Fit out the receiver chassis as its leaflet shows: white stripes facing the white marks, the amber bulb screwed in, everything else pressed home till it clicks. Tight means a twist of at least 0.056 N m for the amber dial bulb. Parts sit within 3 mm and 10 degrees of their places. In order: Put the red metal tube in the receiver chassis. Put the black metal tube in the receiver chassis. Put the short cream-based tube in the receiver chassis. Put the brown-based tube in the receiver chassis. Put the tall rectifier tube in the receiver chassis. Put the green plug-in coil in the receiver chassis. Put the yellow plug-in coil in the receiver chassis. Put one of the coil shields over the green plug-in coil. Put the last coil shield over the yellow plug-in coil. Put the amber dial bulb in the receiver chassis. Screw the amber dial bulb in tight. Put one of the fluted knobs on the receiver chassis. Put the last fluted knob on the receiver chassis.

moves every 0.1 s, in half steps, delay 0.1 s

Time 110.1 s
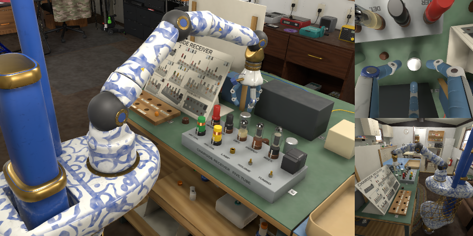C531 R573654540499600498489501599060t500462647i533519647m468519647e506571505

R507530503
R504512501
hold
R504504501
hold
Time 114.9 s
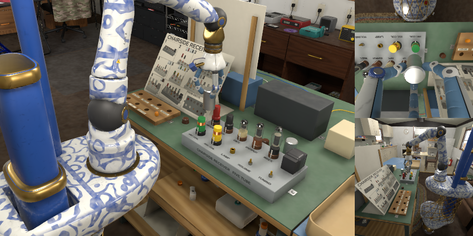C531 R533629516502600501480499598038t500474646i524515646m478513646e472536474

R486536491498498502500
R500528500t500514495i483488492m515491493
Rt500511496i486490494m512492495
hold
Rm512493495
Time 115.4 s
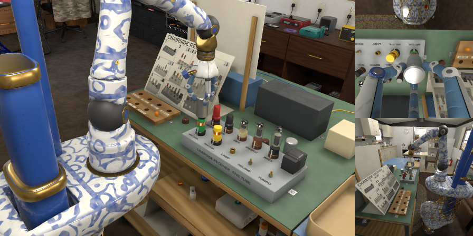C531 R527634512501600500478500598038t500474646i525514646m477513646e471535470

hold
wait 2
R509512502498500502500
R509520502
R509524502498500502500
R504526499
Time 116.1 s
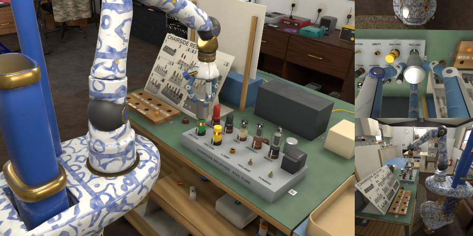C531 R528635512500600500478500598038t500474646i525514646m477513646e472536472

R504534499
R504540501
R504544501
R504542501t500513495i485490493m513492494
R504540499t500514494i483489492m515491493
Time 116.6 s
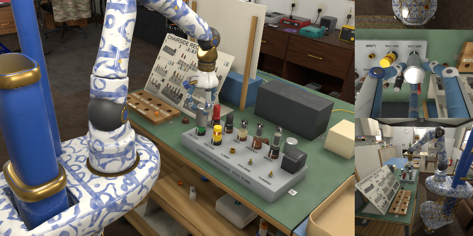C531 R528644513499600499479501598038t500474646i525514646m477513646e474538478

R504536499t500516494i481487491m517490492
R504528499t500514494i483489492m515491493e488502511
R504522499t500512496i486490494m512492495
R504516499
hold
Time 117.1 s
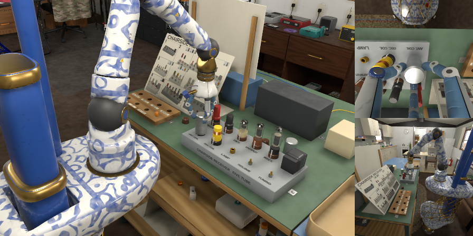C531 R528653513500600499478501598038t500474646i525514646m477513646e476540483

hold
hold
R504510501
R504516501
R504520499t500513495i485490494m513493495
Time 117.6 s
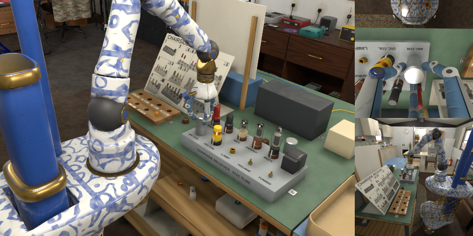C531 R528654513500600499478501598038t500474647i525514646m477513646e476540483

R504526499t500515494i483489493m515491494
R504526501t500516493i480489491m518490491
R504524501t500516493i479488491m519489491
R504516501
R504508501m518490492
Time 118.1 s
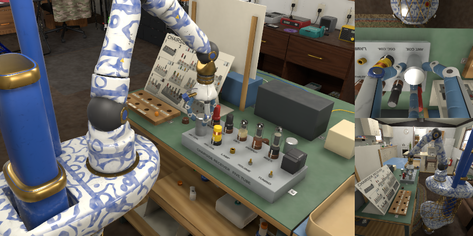C531 R528655513500600500479500598037t500474646i524514645m478513645e477541484

R504500501
R504494499
R504494499
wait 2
R504500501t500509497i489494496m510494496
R504502501t500500499i499500500m501500500
R504500501t500499500i501500500m499501500
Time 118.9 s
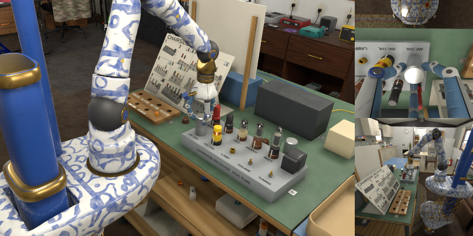C531 R528654513500600499478500598038t500473646i524514646m478513646e476540483

R504496501t500499500i501501500m499501500
R504478499t500499500i501501500m498501500
R510458498t500498500i502501500m498501500
R533448493500496500500t500491500i507504500m493504500
R563452489500490500500t500492500i506503500m493504500
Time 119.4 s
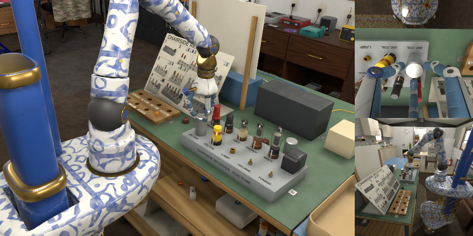C531 R528648512500600500478500598044t500470646i527516647m475514646e475539480

R588472482498486502500
R602494479498484502500m496502501
R608504478500484500500
R607504476502484498500m499501500
R609502476502484498500e547528519
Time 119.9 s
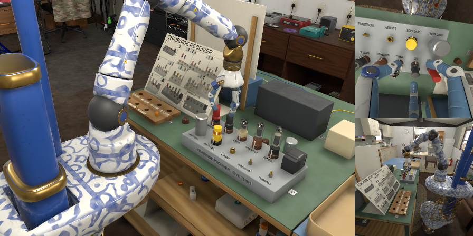C531 R551641508499600499466500594059t500462646i533519647m468519647e486544484

R610502478500484500500
R610504480500484500500
R612504477502484498500
R610504478502484498500
R610504478502484498500
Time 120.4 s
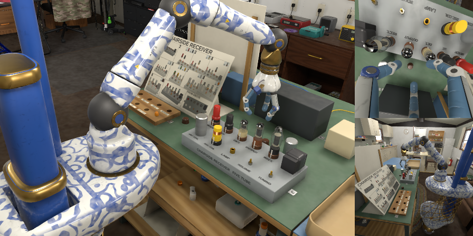C531 R577640502499600499453500588060t500462646i533519647m467519646e508557487

R612512479502484498500
R606526480502486498500
R579558486502490498500
R548584494502494498500
R525576501
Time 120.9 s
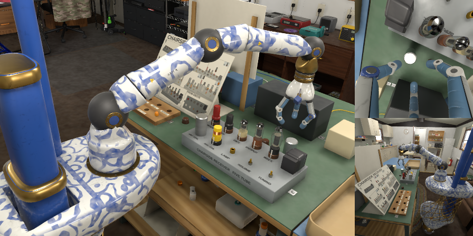C531 R605646496499600500440499580060t500462646i533519647m467519646e530580481

R513554503
R509530502500500498500
R507514503
hold
hold
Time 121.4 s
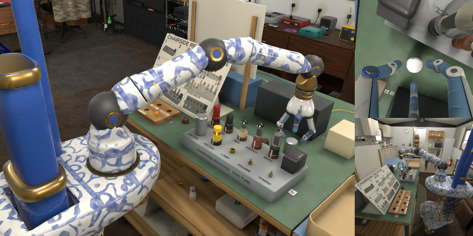C531 R607658496500600500439500579060t500462646i533519647m467519646e532585482

R508504500
hold
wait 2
R504520497e478474521
R501536494
R503540495
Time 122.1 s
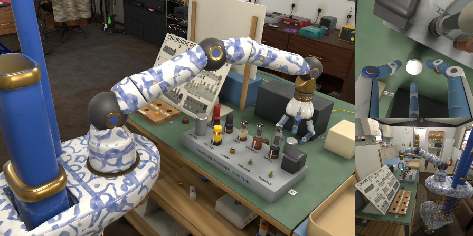C531 R607660496500600500439500579060t500462646i533519647m467519646e532585482

R506532499
R508520500
hold
R506504501
hold
Rt500502500i497498499m502499500
R509500502t500505500i495497499m504498500
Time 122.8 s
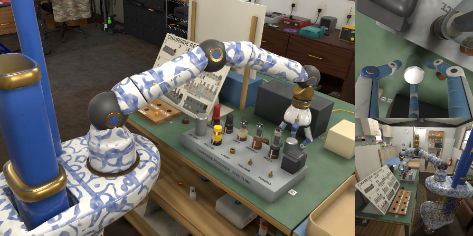C531 R607666495500600500439500579060t500462646i533519647m467519646e532586483

R509498502i495497500
R506502501t500505500m504498500
R506506501t500505500i496498500m504498500
R506506501i496498500m504497500
Rt500504500i496497500m504497500
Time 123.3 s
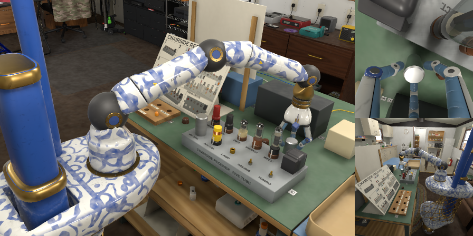C531 R607666495500600500439500579047t500469646i527516647m472516646e532586483

Rt500504500i496498500m504498500
Rt500499500i501500500m504498500
Rt500503499i495497498m504498499
Rt500510496i487492494m511493495
Rt500517493i479488490m518489491
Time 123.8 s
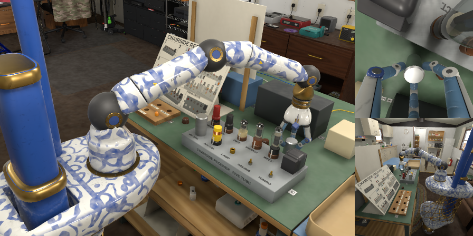C531 R607666495500600500439500579041t500471647i525514647m476514647e532586483

R508502500t500517493i479488490m519489490
R508490500t500516494i480488491
R506476501
R506454501
R509434502m518490491
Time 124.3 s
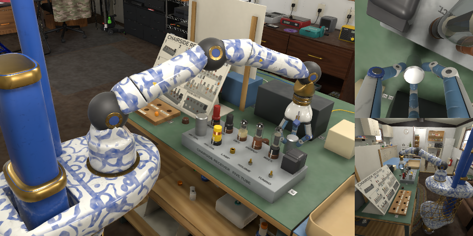C531 R607662495500600500439500579038t500473646i523514646m477513646e532585483

R509416502
R509404502
R507400503
R496402503500502500500
R466422503500508502500
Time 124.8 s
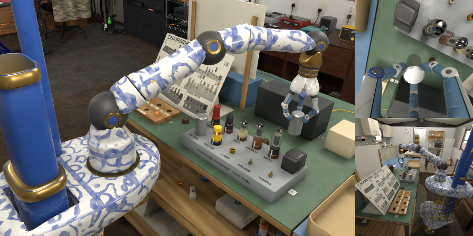C531 R607639495501600500439501579038t500473646i523514646m477513646e530579479

R436446505500514502500e406388531
R414470507500518502500
R404492507498520502500i481487490
R399504506498518502500
R399506506500518502500
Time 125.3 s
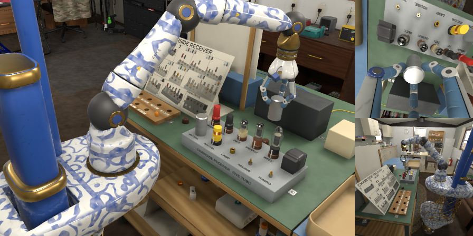C531 R587626496501600500450500587038t500473646i523514646m477513646e511557483

R399506506500520502500
R399506506498520502500
R400506508498520502500
R401506506498520502500
R409516506498518502500
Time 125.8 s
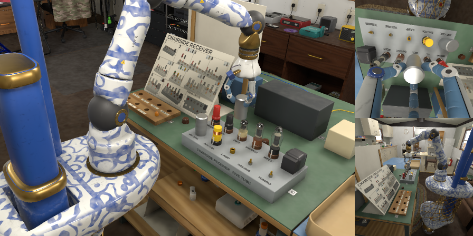C531 R556626498502600501469500595038t500473646i523513646m477513645e486541477

R422528506498516502500
R454536503
R486540501500502502500
R500530502
hold
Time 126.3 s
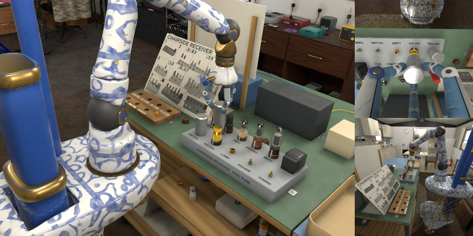C531 R541634498501600501478500598038t500473646i523513646m477513645e476536470

R504504499
hold
hold
R504504501
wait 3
R506508499498500502500
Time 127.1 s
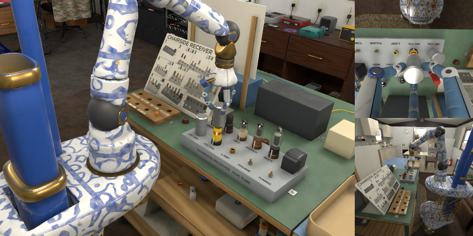C531 R541634498501600501478500598038t500473646i523513646m477513645e477536471

R506514499497500505500
R506522499497500505500
R504528499i481486491m518490492
R504534499
R504540499
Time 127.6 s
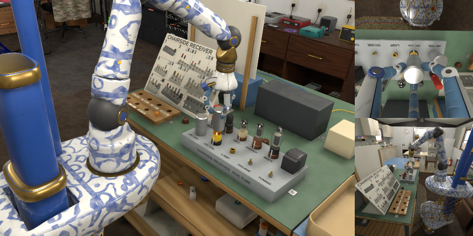C531 R541639498499600499478501598038t500473646i524513646m478513646e479537474

R504542501e492502512
R504542501
R504540499
R506536499
R504528499
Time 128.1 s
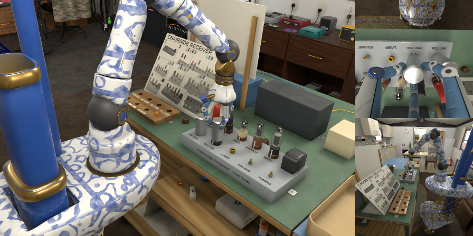C531 R541650498499600499478501598038t500473646i524513646m478513645e482540479

R504522499i480487490m516489492
R504514499
hold
R504504501
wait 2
R504510499
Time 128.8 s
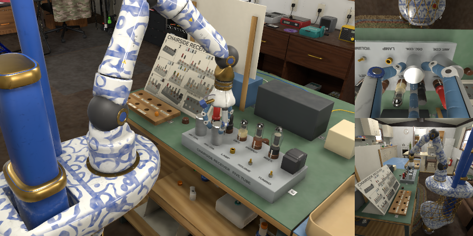C531 R541653498499600499478501598038t500473646i524513646m478513645e484541481

R504516499
R504520501
R504524501
R504526501i480489491m518490492
hold
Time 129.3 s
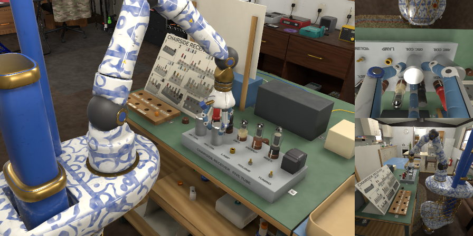C531 R541655498499600499478501598037t500472646i524512646m478512645e485542482

R504516499
R504508499
R504500499
R504494501
R504494501
